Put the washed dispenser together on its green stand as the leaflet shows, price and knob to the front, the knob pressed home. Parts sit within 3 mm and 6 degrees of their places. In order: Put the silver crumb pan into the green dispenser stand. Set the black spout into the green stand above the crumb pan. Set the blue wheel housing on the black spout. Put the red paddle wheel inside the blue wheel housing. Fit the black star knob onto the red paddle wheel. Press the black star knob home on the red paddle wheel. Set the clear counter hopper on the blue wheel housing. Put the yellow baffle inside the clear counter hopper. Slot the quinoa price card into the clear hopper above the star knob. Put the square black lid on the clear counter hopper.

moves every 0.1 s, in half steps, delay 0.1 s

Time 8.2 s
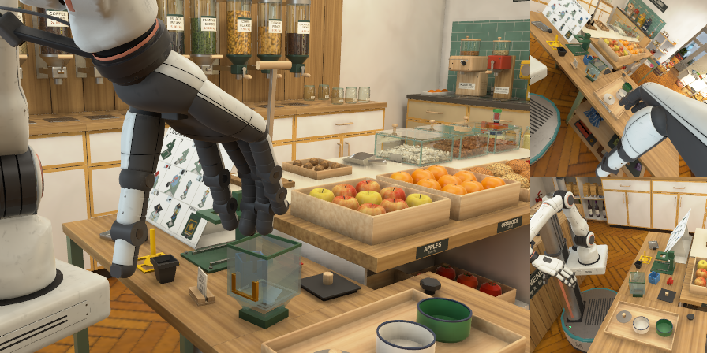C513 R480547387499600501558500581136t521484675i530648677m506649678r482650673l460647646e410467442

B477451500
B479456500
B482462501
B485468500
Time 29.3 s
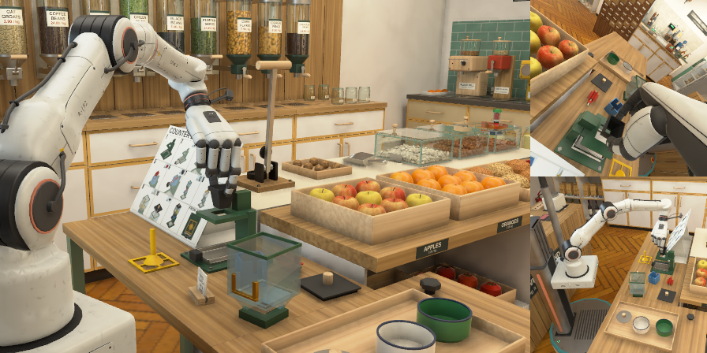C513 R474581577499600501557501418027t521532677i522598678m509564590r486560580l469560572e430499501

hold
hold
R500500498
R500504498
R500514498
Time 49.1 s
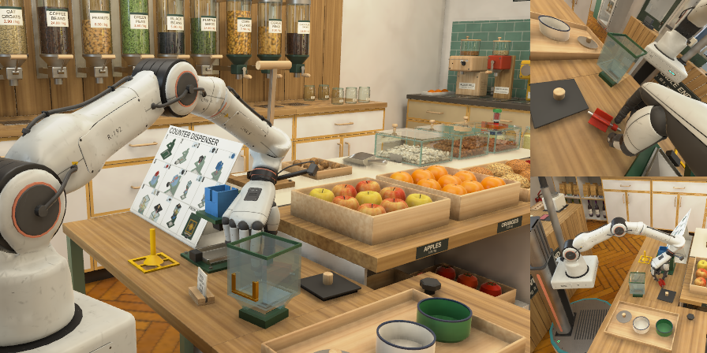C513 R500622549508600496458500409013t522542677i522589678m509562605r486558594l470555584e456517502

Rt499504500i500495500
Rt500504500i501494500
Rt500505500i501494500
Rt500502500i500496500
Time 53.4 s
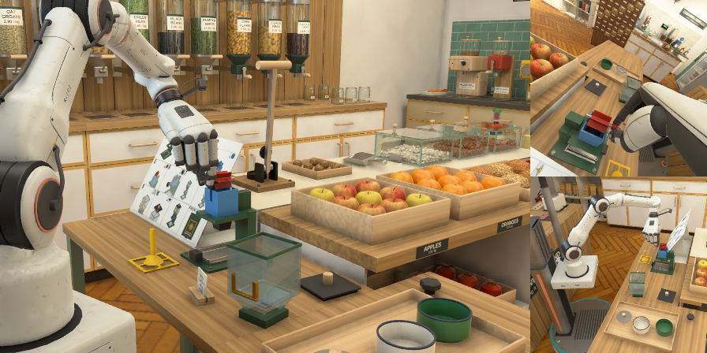C513 R466577570514599506555497417001t521549676i523580678m509564589r485560580l469560572e422487492

R500508498
R500504498
hold
R500500496
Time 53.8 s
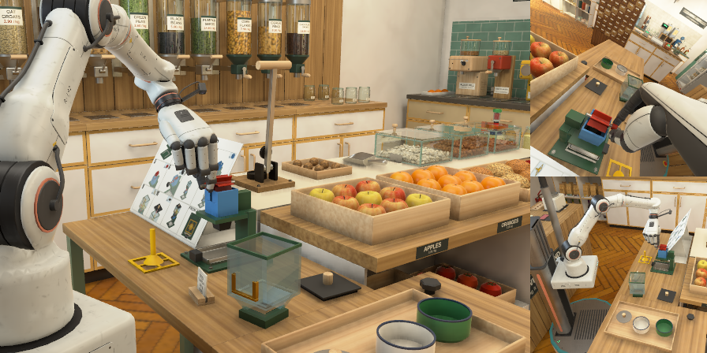C513 R466579571514599506555497417001t522550676i523580678m509564589r486561579l469560572e422488493

hold
hold
R500498498500500498500
R498500498
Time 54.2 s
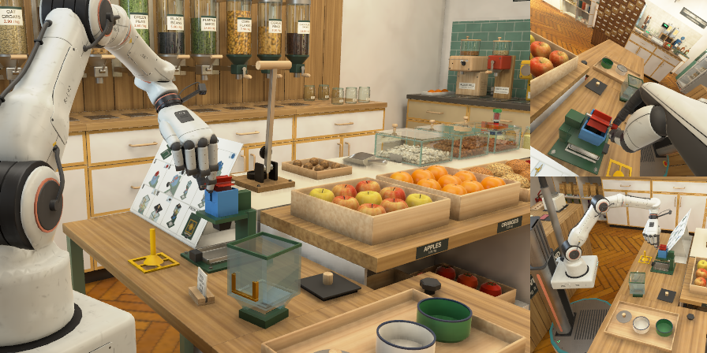C513 R466579570514599506555497417001t522550676i523580678m509564589r486561579l469560572e422488493

R498504498502500496500
R498508498502498496500
R498510496
R498514498500500498500
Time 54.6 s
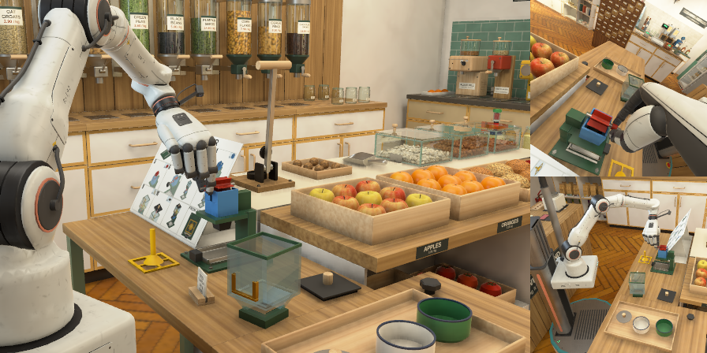C513 R465581571517598507556497417001t522550676i523580678m509564589r486561579l469560572e421488493

R500518498
R500522498
R502520496
R502518496
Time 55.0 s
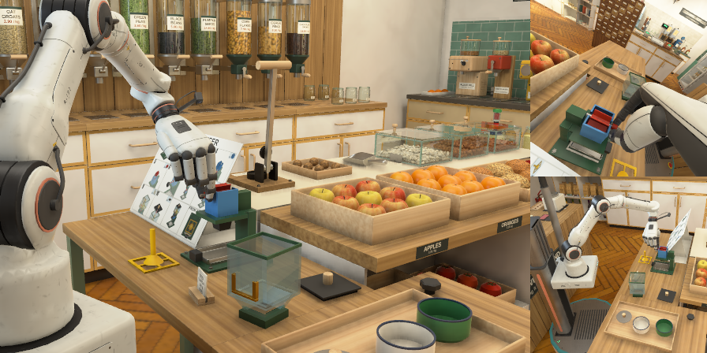C513 R465585571517598507556496417001t522550676i523580678m509564589r486561579l469560572e421489494

R500512496
R500506498
R500500498
hold
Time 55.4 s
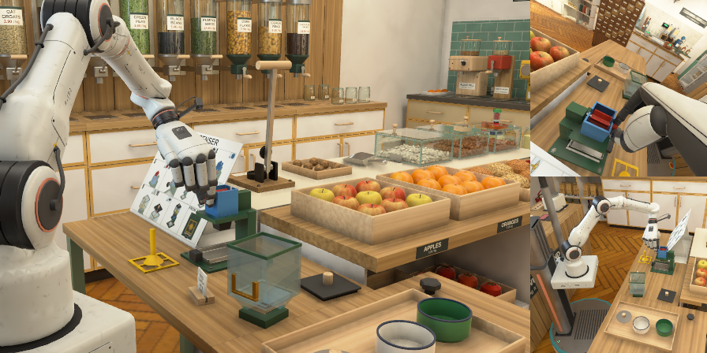C513 R465588571517598507556496417001t522550676i523580678m509564589r486561579l469560572e421490495

hold
Rt502512497i501488496
R500496498t501504499i501496499
Rt500499500i500501500
Rt500499500i500501500
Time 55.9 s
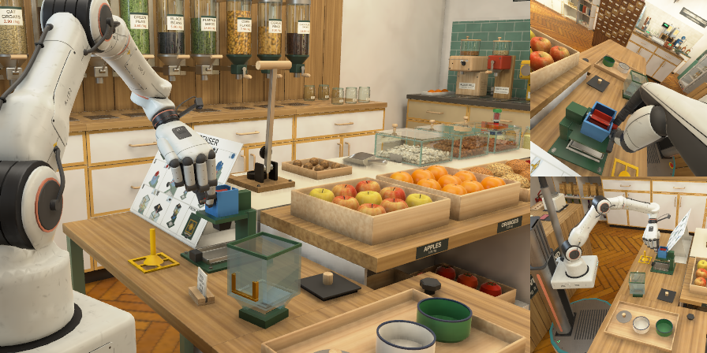C513 R465588571517598507556496417002t522549677i523580679m509564589r486561579l469560572e421490495

Rt500498500i500502500
Rt500498500i500502500
R497492494t500495500i499507500m500499502r500499502l500499502
R491486489t500490500i498512500m500501505
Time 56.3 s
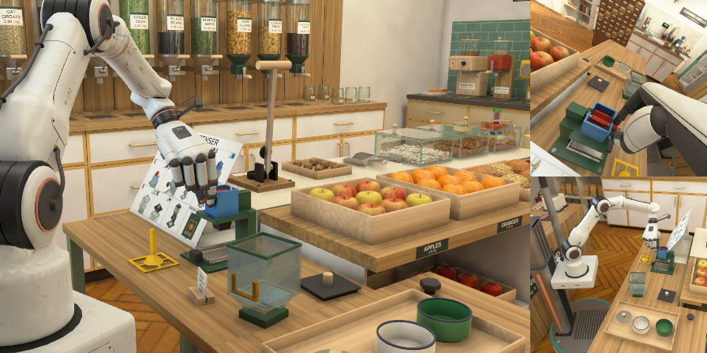C513 R465588571517598507556496417006t521546677i523583679m509564589r486561579l469559572e421490495

R487476483500496500500t500486500i498516500m500500507r500497508l501497507
R490468473498492502500t500484500i499517500m500496508r500498506l501498504
R507458464494484505500t500483500i500517500m499498509r500496506l501498507
R530458456489476509500i500512500m499499507r500498505l501499506
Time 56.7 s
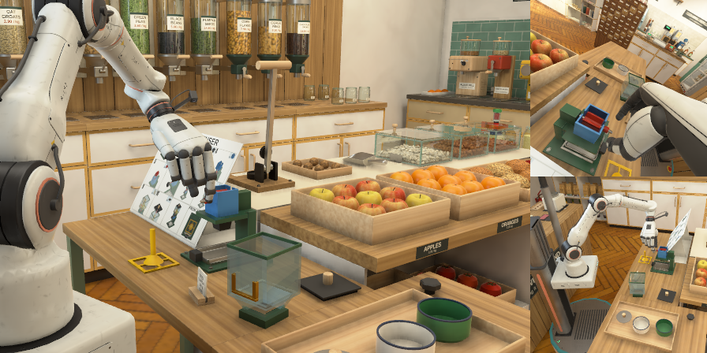C513 R463582566516598507560496420032t521529677i521603679m509561598r486558587l469556578e420486491

R560464453487468509500t500495500m500501505
R586472455485462509500t500499500m500500503r500500503
R604482458483462509500r500501502l501500501
R609490463485466507500r500501502
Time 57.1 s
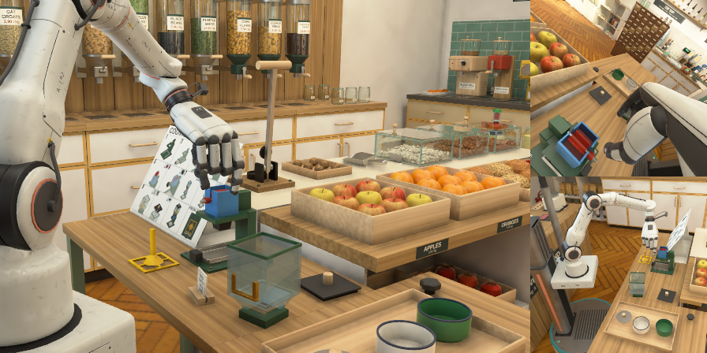C513 R475576558508600501576494435045t521521677i521612679m509562605r486556592l470555584e423478480

R613496465486466505500l500500501
R615500465486468503500
R615506469486470501500
R617508472486470499500
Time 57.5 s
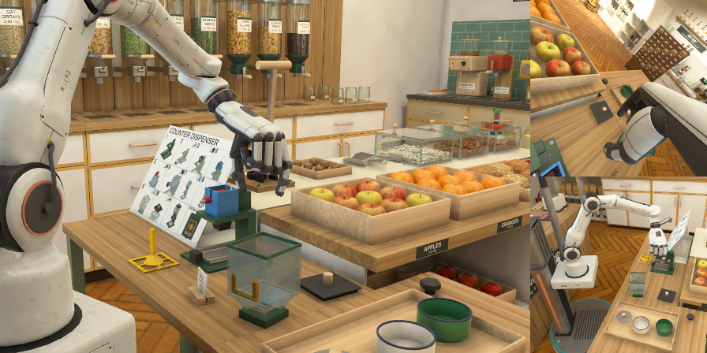C513 R501575549503599490592493461045t521521677i521612679m509562605r486557593l469555585e430476475

R615510473488470497500
R615514471488470497500
R615518473488470497500
R612520475488470495500
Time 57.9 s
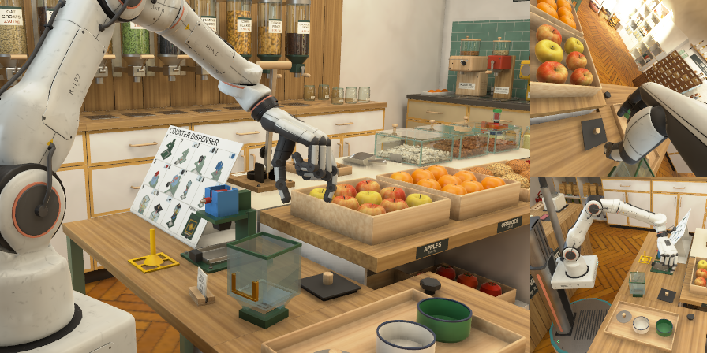C513 R523578544505598481598491480045t521521677i521612679m509562605r486557593l469555585e439478474

R610524475489472493500
R610528475489472493500
R608532479489472493500
R606536479489472491500
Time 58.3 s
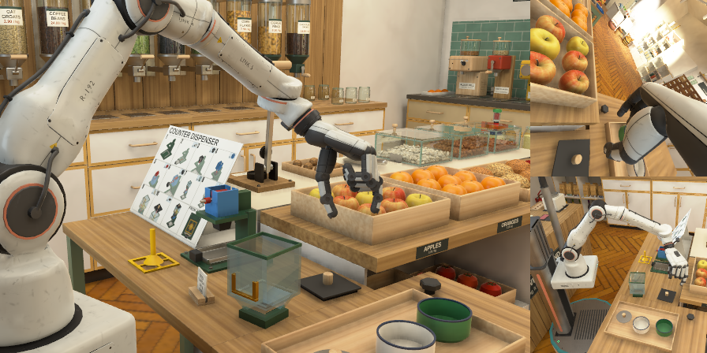C513 R551584538512595472599489506045t521521677i521612679m509562605r486557593l469555585e449483475

R604542479489472491500
R602550478489470491500
R594560482491472491500
R586570485493476489500
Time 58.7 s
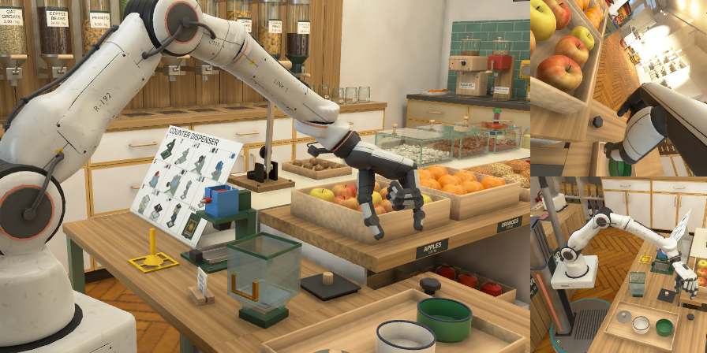C513 R574594533522591466595487528045t521521677i521612679m509562605r486557593l469555585e460491476

R569570488495480492500
R553566490497486494500
R535548495499492494500
R518534499
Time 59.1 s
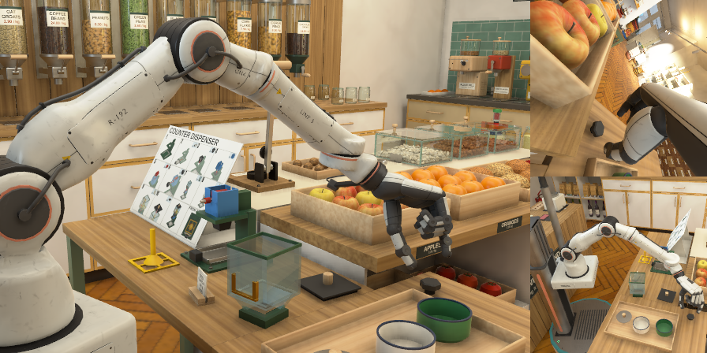C513 R588608530530589465590486541045t521521677i521612679m509562605r486557593l469555585e470501478

R508516501
hold
hold
hold
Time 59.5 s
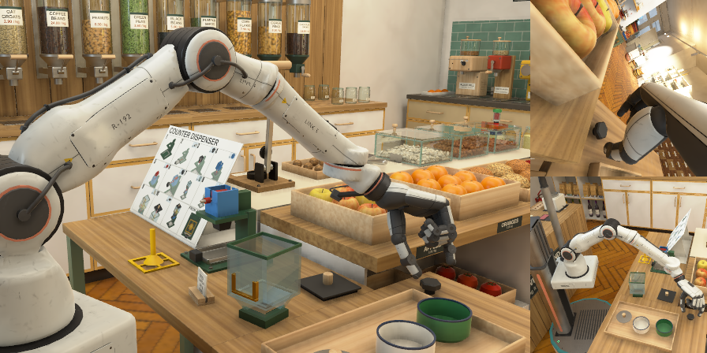C513 R590611530531588465590485542045t521521677i521612679m509562605r486557593l469555585e473505478

hold
R498500500
R496500502
hold
hold
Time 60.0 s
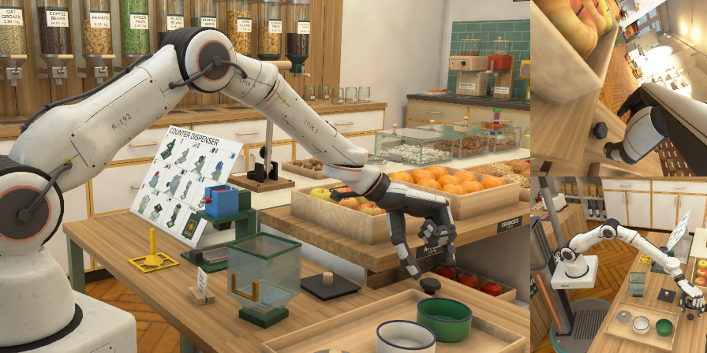C513 R590612531531588465590484542045t521521677i521612679m509562605r486557593l469555585e473505479

hold
R498502500t500506500i500494500
R496508500500502500500
R496516500500504500500t500505500i500494500
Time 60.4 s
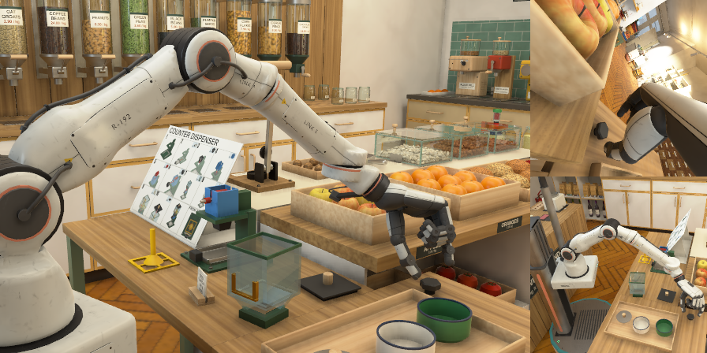C513 R590612531531588465590484541040t521524677i521609679m509562605r486557593l469555585e473505479

R496520500502504500500t500505500i500493500
R498524500502504500500i500493500
R498528500500504500500t500505500i500493500
R498526500t500505500i500493500
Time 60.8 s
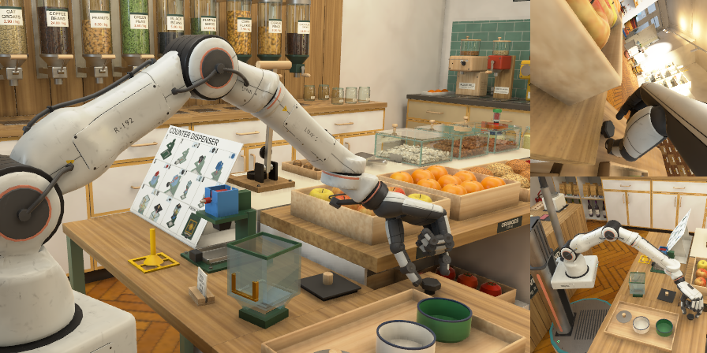C513 R589617531530589465591485538031t521529677i522601679m509562605r486557593l469555585e474508480

R498520500t500505500i500492499
R498512500t500505500i500492499
R498506500t500505500i500493500
R498502500t501504499i500496499
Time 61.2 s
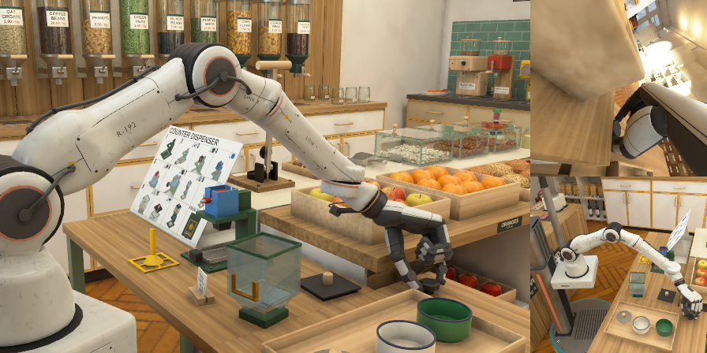C513 R589621531530589465591484538022t521534677i522594678m509562605r486557593l469555585e475511481

Rt501511497i501490497m500500497r500501497l501500497
Rt502518496i502483495m500499495r500500496l501501496
Rt502519496i502482495m500500495r500500496
Rt503520496i503481495m500500495r500500496l501501496
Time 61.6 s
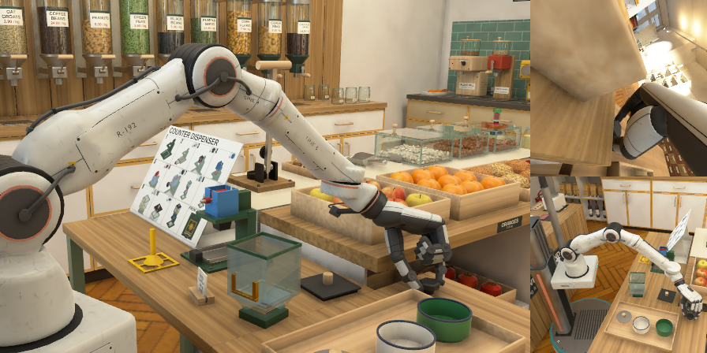C513 R589622531530589465591484538020t520536676i522592678m509561602r486557590l470556582e475511482

Rm500500495r500500496
R498498498m500500496r500501496l501501497
R498492498m500500496r500501496l500501497
R496482498502500500500i502481494m500500496r500501496l500501497
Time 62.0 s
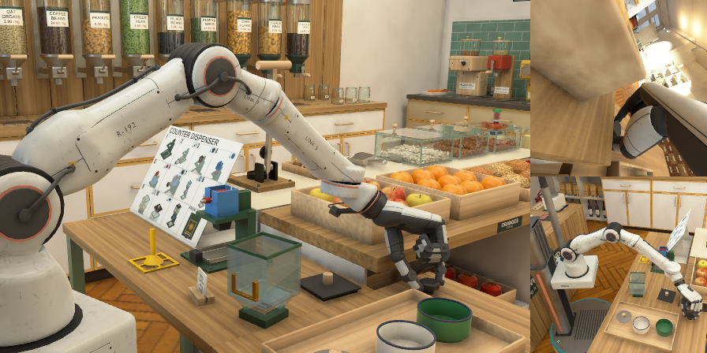C513 R589622531530589465591485538019t521536677i522592678m509562596r486558585l470557577e475511482

R488460497506504499500t502519495m500500496r500501496l500501497
R478438498510506499500m500501496l500501497
R460420499514510499500r499502498
R442414497518514498500m500502498r499502498l500501498
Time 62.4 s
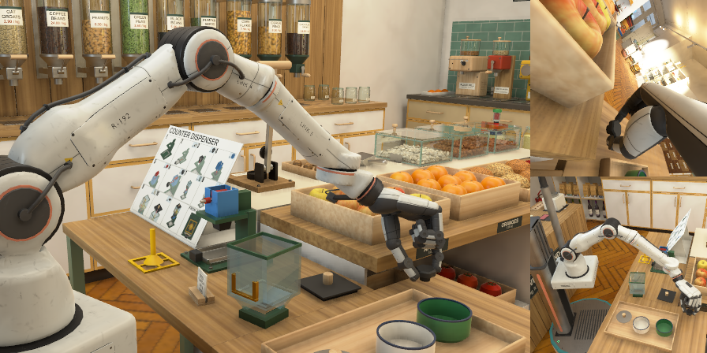C513 R586612531530590469592482534020t521536677i522592678m509562590r486559581l469559573e472504479

R422416500522516496500
R410426501524516496500
R397438503524518496500
R391448503522518496500
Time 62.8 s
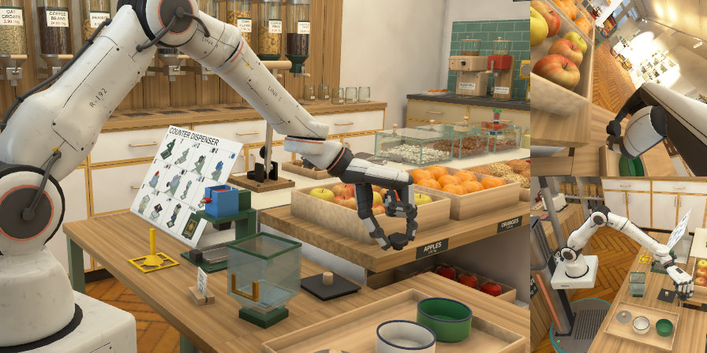C513 R569595532531593482594473520021t521536677i522592678m509564589r486560579l469560572e459487473

R385458505522518496500
R385464506522518496500
R379470508522518496500
R379476508523518494500
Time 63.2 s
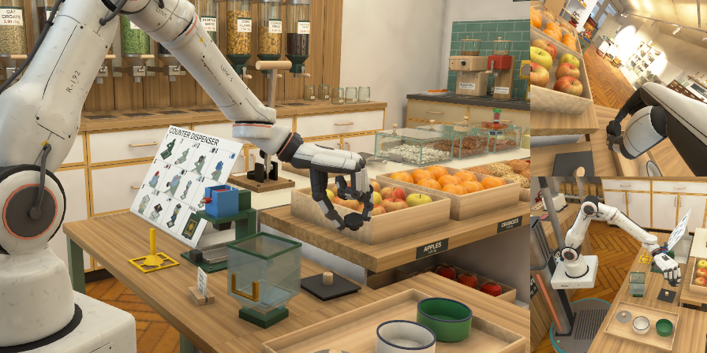C513 R548587534534594494594466504021t521536677i522592678m509564589r486560579l469560572e443476467

R379482510521518492500
R379486512521518492500
R376488514521518492500
R376492514521518492500
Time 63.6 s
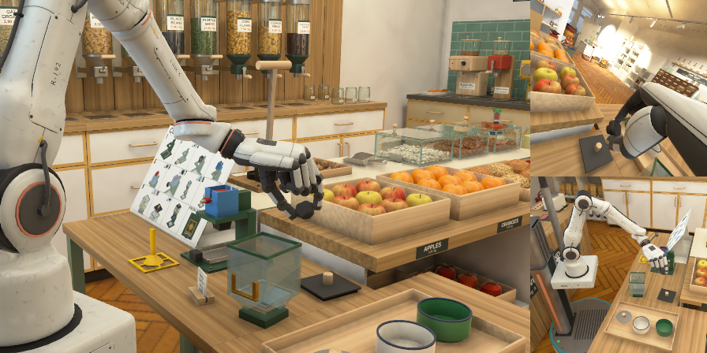C513 R522583537541591506591460485021t521536677i522592678m509564589r486560579l469560572e430470463

R376496516519518490500
R378498518519518490500
R378502520519518488500
R376504522519520486500
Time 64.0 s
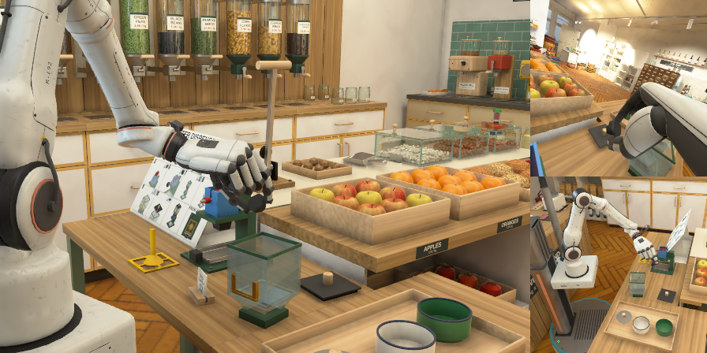C513 R493580541552584515582455465021t521536677i522592678m509564589r486560579l469560572e421470466

R377508526519520484500
R381510532519520484500
R386514541520520482500
R396518546520522480500
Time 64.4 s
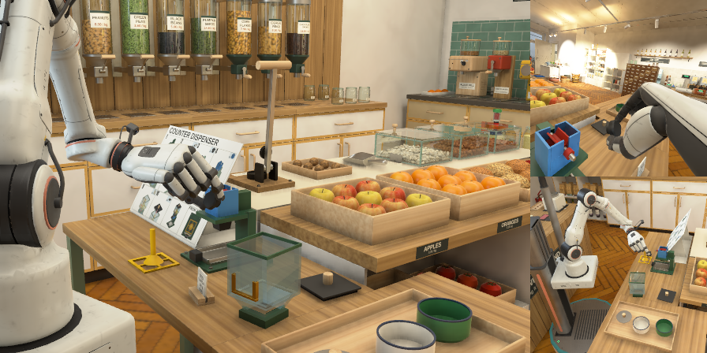C513 R467581548566573518569451446021t521536677i522592678m509564589r486560579l469560572e410476478

R418522549518520479500
R444520552516516481500
R473516540511510489500
R490510527506506495500
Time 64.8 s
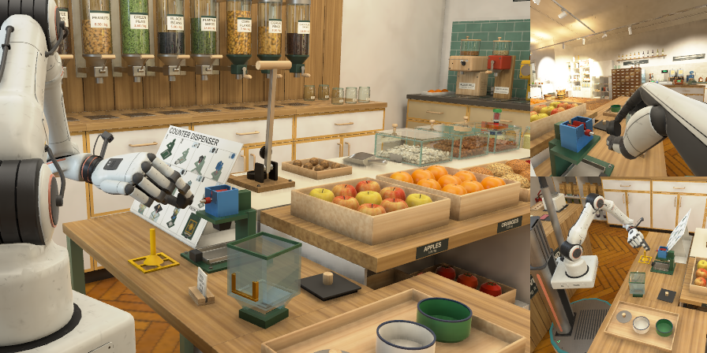C513 R452584559579560516552449431021t521536677i522592678m509564589r486560579l469560572e400491495

R497504514
hold
R500498498500498500500
hold
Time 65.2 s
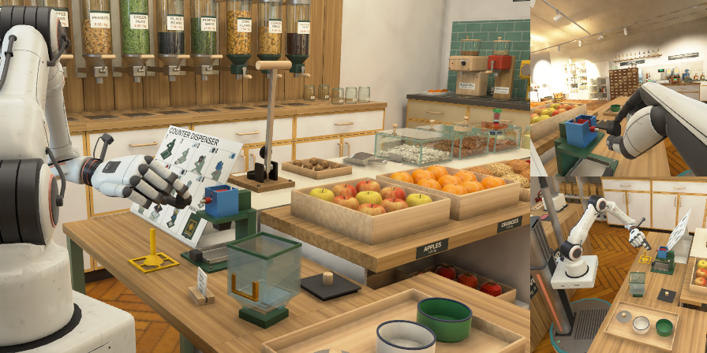C513 R451585561580558515550450430021t521536677i522592678m509564589r486560579l469560572e399496499

R502500500
R506500502
R512500505502498500500
R519500508
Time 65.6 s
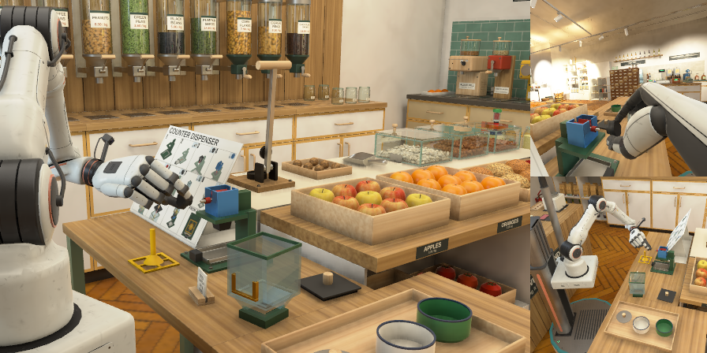C513 R452585562580558516551450430021t521536677i522592678m509564589r486560579l469560572e399496499

R525500510502498500500
R523500512
R519500510500498500500
R514500505
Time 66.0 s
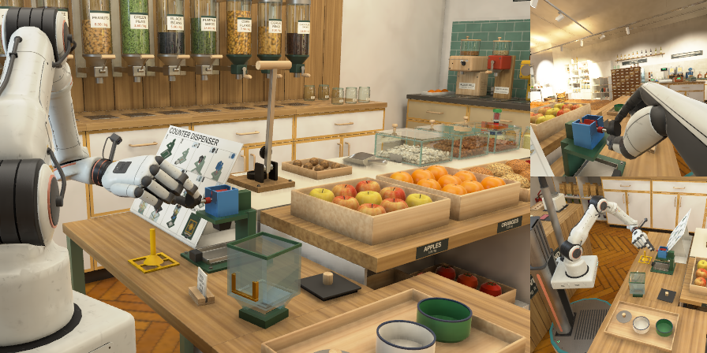C513 R457586565580558517551450430021t521536677i522592678m509564589r486560579l469560572e401497500

R512500503
R506500502
R504502500
R504504500
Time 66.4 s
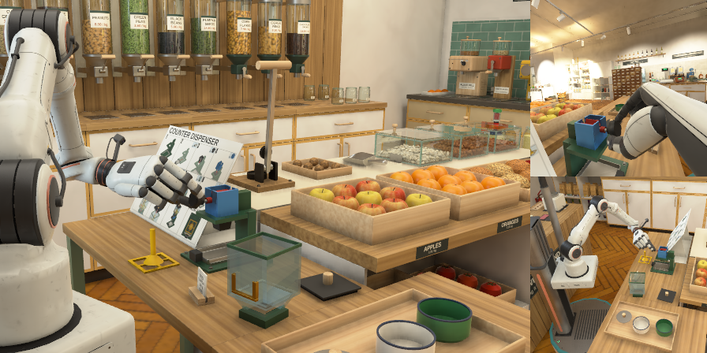C513 R459586566580558518552450431021t521536677i522592678m509564589r486560579l469560572e402497501

R502506498502498498500
R502508498507498491500
R500508496511500483500
R498508498516500477500
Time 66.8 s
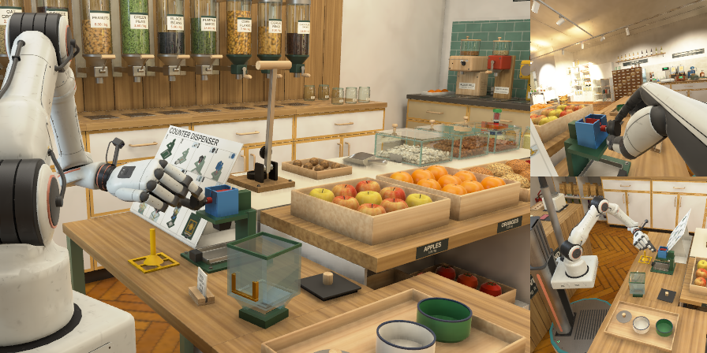C513 R459587566582553520550450429021t522536677i522592678m509564589r486560579l469560572e402499502

R498508496520500474500
R498506496518500477500
R500504496513500483500t501520495r500501500
hold
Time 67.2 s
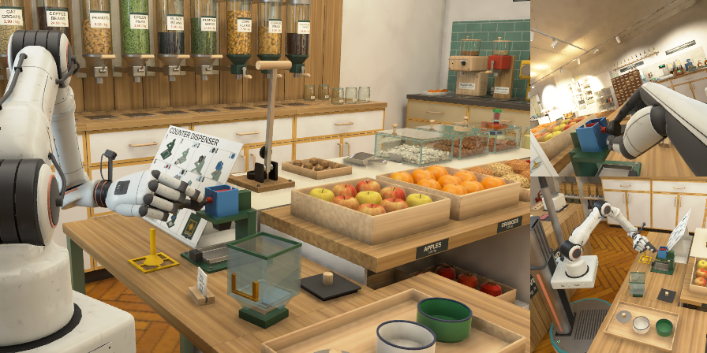C513 R459588566589537526542451424021t522536677i522592678m509564589r486560579l469560572e400506506

R500500498
hold
hold
hold
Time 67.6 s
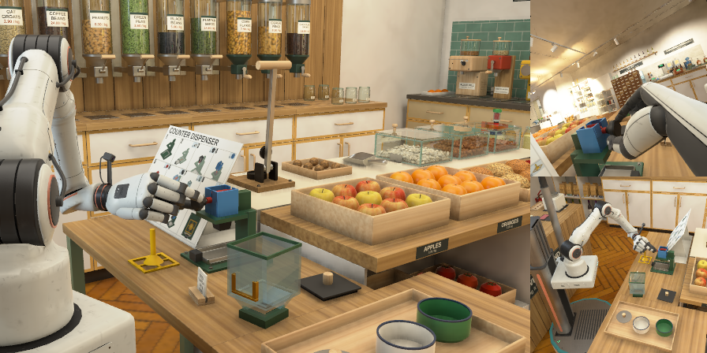C513 R459588567590533527541452422021t521536677i522592678m509564589r486561579l469560572e400508507

hold
R502496496
R502496494
hold
hold
